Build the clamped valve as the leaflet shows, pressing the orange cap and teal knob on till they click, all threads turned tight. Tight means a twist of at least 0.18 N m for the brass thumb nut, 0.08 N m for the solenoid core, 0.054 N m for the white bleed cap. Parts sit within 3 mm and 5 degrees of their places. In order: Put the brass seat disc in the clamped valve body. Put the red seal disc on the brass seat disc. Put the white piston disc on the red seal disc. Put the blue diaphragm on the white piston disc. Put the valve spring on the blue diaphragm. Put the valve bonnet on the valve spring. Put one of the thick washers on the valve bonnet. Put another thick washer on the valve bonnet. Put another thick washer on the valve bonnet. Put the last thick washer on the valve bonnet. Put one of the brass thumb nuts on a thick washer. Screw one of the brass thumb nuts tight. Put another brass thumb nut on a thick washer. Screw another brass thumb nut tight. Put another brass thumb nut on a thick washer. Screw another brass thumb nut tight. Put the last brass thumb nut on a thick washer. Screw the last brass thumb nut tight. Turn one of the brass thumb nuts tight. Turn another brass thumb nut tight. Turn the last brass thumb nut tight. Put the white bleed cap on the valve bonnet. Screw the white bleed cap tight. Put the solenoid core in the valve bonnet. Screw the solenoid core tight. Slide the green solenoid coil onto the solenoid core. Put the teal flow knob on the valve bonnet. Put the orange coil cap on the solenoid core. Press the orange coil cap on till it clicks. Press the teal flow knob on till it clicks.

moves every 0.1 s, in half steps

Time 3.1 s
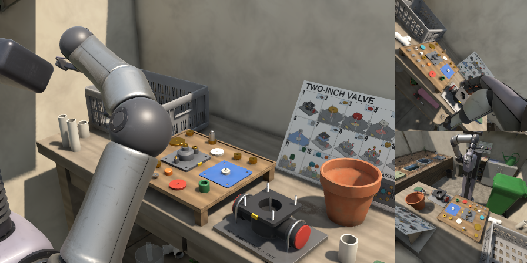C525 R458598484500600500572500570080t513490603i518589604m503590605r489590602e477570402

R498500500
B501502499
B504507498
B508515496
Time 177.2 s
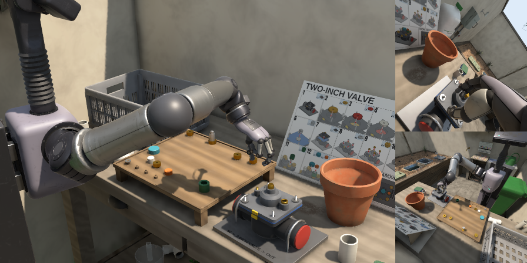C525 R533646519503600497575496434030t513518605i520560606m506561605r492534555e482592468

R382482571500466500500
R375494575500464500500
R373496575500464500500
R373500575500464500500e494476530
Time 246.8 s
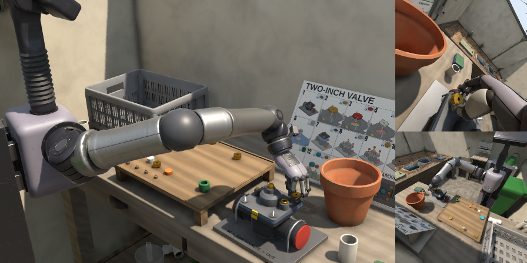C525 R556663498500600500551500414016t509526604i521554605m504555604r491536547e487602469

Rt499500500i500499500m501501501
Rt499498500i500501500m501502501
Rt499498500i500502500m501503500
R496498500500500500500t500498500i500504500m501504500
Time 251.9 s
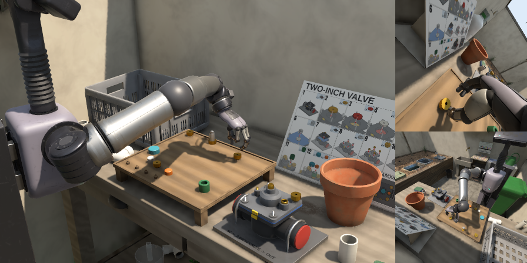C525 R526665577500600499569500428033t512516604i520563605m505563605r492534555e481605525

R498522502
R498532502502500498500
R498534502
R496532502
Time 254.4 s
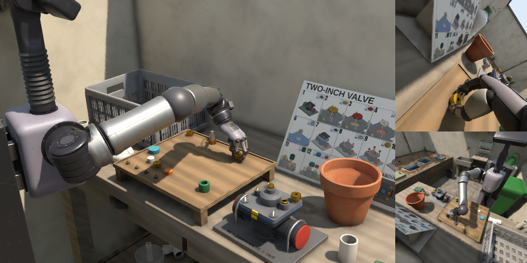C525 R525675577500600500569500428019t513524604i520555605m505556605r492534553e482610526

Rr500500498
Rr500500498
hold
Rm500494498r500500498
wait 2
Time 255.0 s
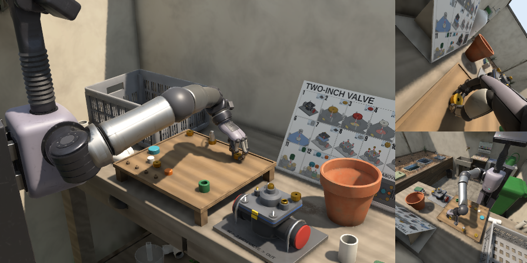C525 R525675577500600500569500428019t513524604i520555605m505555605r492534549e482610526

R498492500r500501498
R498486500
R498478500
R498470500
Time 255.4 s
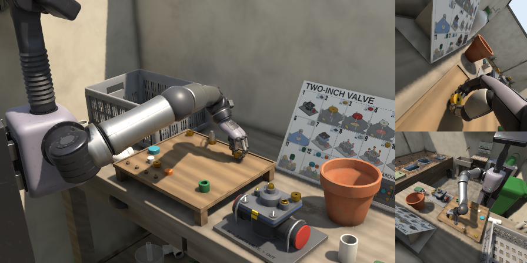C525 R526674577500600500569500428019t513524604i520555605m505555605r492535547e482610526

R498460500r500501499
R498450500
R498434500
R498416498500498500500
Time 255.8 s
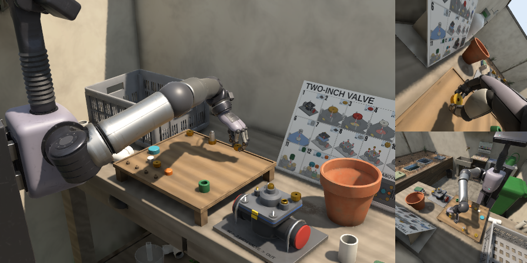C525 R526666577500600500569500428019t513524604i520555605m505555605r492536547e482606525

R496392494500496500500
R497380484500492500500
R497390458500480500500
R496414430500468500500
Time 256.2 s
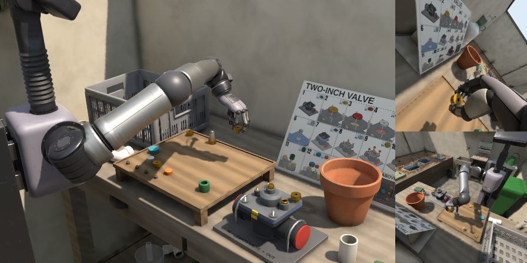C525 R526649574500600500573500432019t513524604i520555605m505555605r492536547e481598521

R496448408500456500500
R494472397500452500500
R492490395500450500500
R492496397500450500500
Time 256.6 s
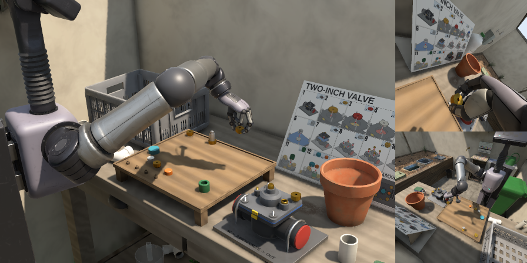C525 R526644558500600501588500453019t513524604i520555605m505555605r492536547e484589500

R492498397498450500500
R492498395498450500500
R492498395498450500500t500513496r500501500
R492500395500450502500
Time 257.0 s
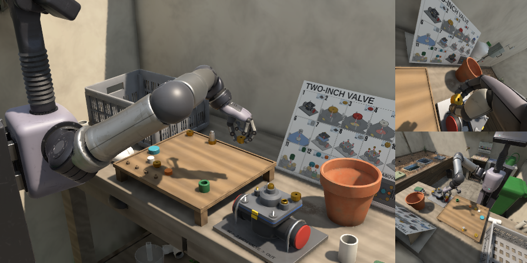C525 R525644542500600500597500478019t512524604i520555605m505555605r492536546e483589477

R492500397500450502500
R494500397500450500500
R494498399500450500500
R494498401500450500500
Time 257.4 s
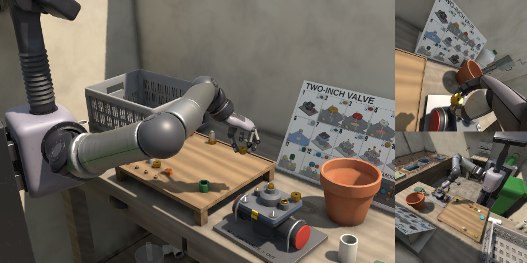C525 R525644526500600501600500505018t512524604i520555605m505555605r492537547e479598454

R494500405498452500500
R493500409498454500500
R495500416498458500500
R495502422500460500500
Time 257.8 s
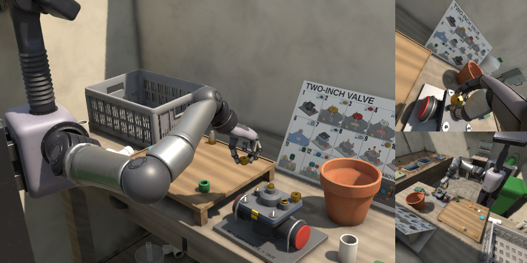C525 R524644511499600500596500528018t512524604i520555605m505555605r492537547e472613438

R496506428500464500500
R496514436500466500500
R497526446498472500500
R497540456498478500500e465562478
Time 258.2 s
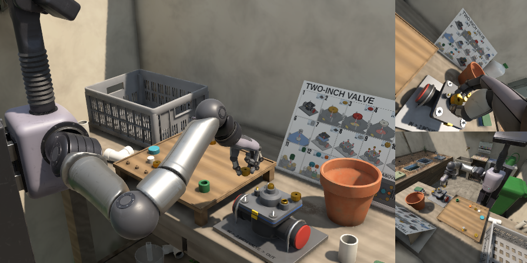C525 R524647501499600500589500545018t512524604i520555605m505555605r492537547e466628432

R498546472e471548484
R499550486e479532489
R500544496
R500540500500498500500
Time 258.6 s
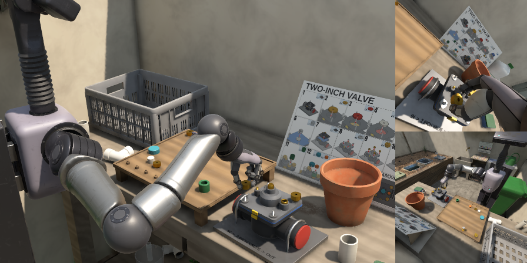C525 R524655499499600500587501549018t512524604i520555605m505555605r492537547e462634430

R498530502
R498522502
R498512502
hold
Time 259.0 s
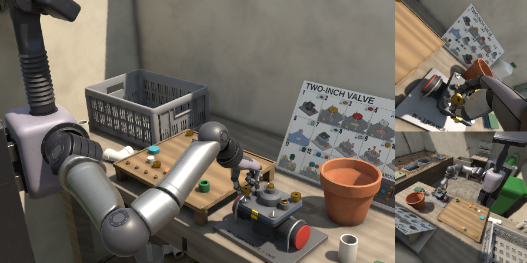C525 R524658498499600500587500549018t512524604i520555605m505555605r492537547e461636429

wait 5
R500498502
hold
hold
R500500504
R498502506
R498506506
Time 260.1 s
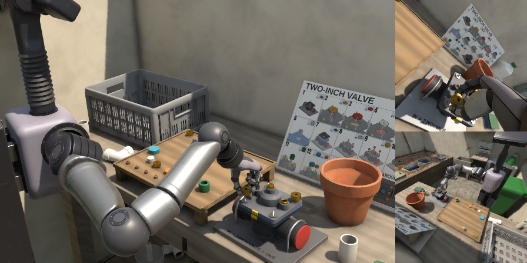C525 R524659499499600500587500549018t512524604i520555605m505555605r492537547e461635430

R496508504
R498510502
R498512502
R500512502
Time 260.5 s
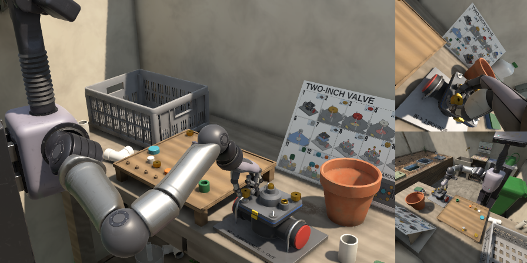C525 R524660499499600500587500549018t512524604i520555605m505555605r492537547e461636429

R498512502
R500512502
R500494502t502513497
hold
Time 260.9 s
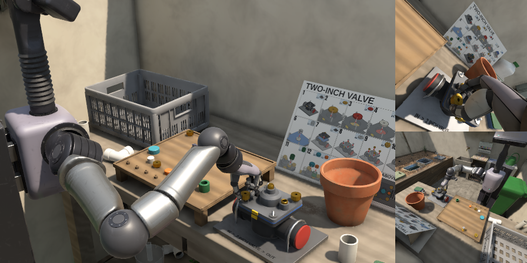C525 R524661499499600500587501549019t512524604i520555605m504555605r492537547e460636429

hold
hold
hold
hold
R498494500
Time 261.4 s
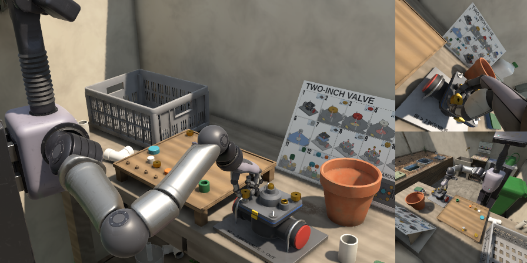C525 R524660499499600500587501549019t512524604i520555605m504555605r492537547e461636429

R498490500
R498486502
R498486502
hold
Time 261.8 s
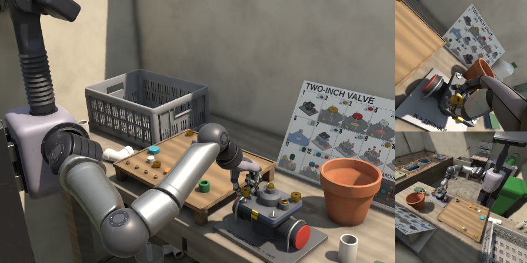C525 R524659499499600500587500549018t512524604i520555605m504555605r492537547e461636429

hold
R500496502
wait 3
R498500502
R498502502
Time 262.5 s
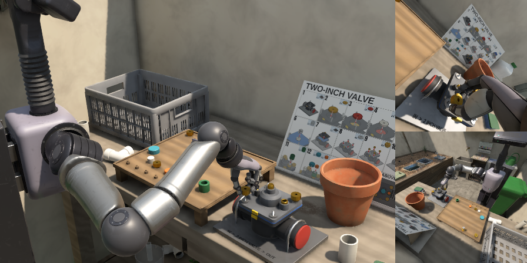C525 R524658499499600500587500549018t512524604i520555605m504555605r492537547e461635430

R500504502
R500508502
R500510502
R498512502
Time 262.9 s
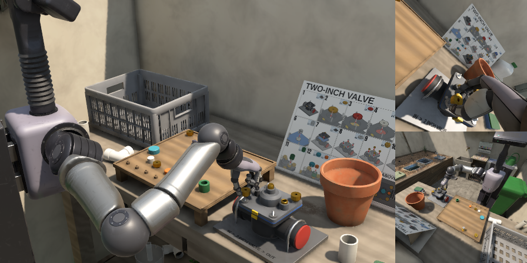C525 R524659499499600500587500549018t512524604i520555605m504555605r492537547e461636429

R498512502
R498512502
R500514502
R500512502
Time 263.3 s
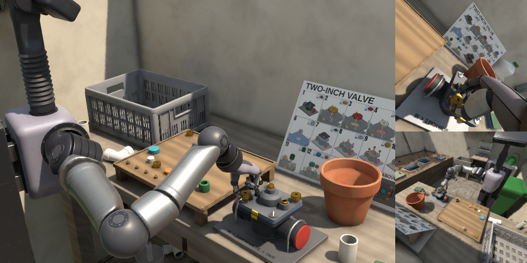C525 R524661499499600500587501549018t512524604i520555605m504555605r492537547e460636429

R500510502
hold
R500500502
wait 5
R500500500500502498500
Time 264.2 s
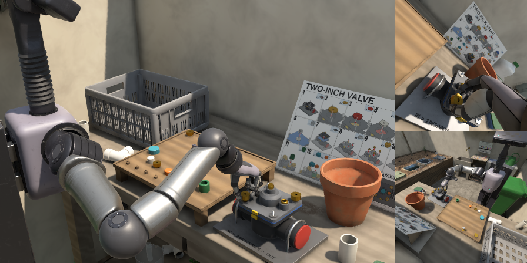C525 R524662499499600500587500549018t512523604i520554605m504555605r492537547e460637429

R500500500500510498500t501518494i499492498m501492498
R500500500500544500500t502519494i499491498
R500500502500582502500m500492497
R500500502500614502500
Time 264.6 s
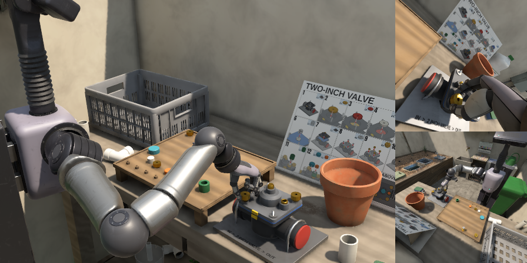C525 R524662499499600500594501533018t512524604i520555605m506555605r492537547e461635430

R500500502500632500500
R500500502498640498500
R500500502498642498500
R500500500498644498500
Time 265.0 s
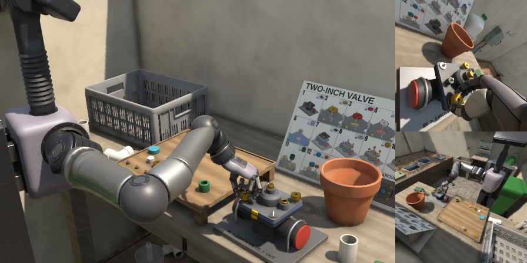C525 R524662499499600500593501464018t512524604i520554605m505555605r492537547e472619437

R500500502498644498500
R500502502498642498500e557410612
R500502502498636500500t502514496i499493498m500494498e541410611
R498500502498602498500t501505499i499498499m500498499e523426588
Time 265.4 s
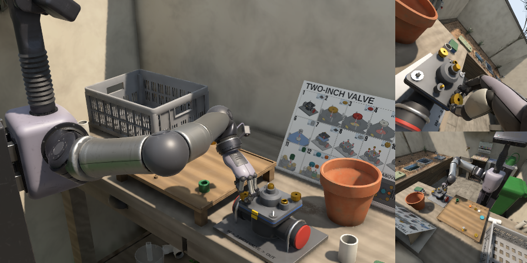C525 R524662499499600500543500410018t512524604i520554605m505555605r492537547e481604454

R498500502500558498500t500499500i500501500m500501500e507446555
R498500500502486498500t500498500i500502500m500502500
R498500500502426500500t500497500i500503500m500503500
R498498500502384500500t500497500i500503500
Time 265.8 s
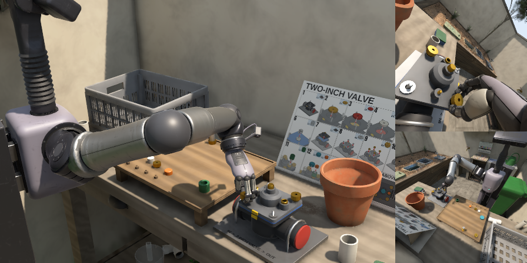C525 R524663499500600500533500406023t512521604i520557605m505558605r492537547e481598458

R496498502500364500500t500498500
R496498504500358500500e443610378
R496498506500356498500
R498498504500358498500r500499502
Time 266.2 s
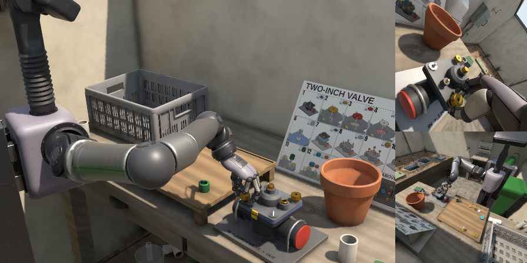C525 R524663499498600501588502452027t512519604i520559605m505559605r492537547e473611440

R500496502500358496500r500498505e424682423
R498498502500358496500r500497505
R500498498498366496500t501505500i500496500m500496500r500498507e442602470
R500498496498404496500i500495500
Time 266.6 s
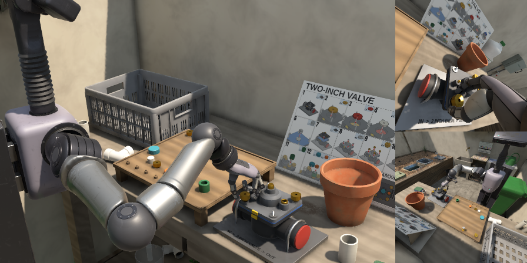C525 R524662499498600500597502525025t512520604i520558605m505558605r492534552e463636431

R502498498500452496500t501505500m500496500
R500498500500518498500i499499500m500499500
R500500502500572500500t500511497i499496499m500496499r500501499
R500500502498612500500t500518494i498493498m500493497r500500497
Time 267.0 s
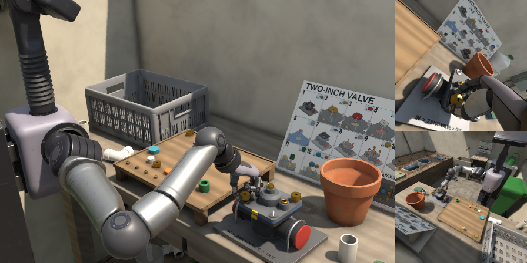C525 R524662499499600500594501533020t513523605i520555605m505556605r492534555e461636430

R500500502498632500500t501519493i499491497m500492496
R502498502498640498500t501519493i498489497m500490496r500500498
R502498500500642498500r500500498
R502498500500642498500i498490497r500500498
